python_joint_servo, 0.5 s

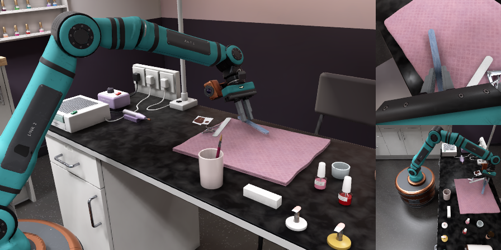R joints -27 29 81 -34 76 -75, 874 281 46, 21 -51 -84, -92 -38 0, 16. Camera 635 -939 529, 2 93 -38, 100 -4 -5
arm.servo_j([-0.475, 0.509, 1.417, -0.599, 1.318, -1.303])
arm.gripper.move(0.016)

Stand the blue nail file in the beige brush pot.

arm.servo_j([-0.475, 0.501, 1.397, -0.595, 1.344, -1.319])
arm.gripper.move(0.000)
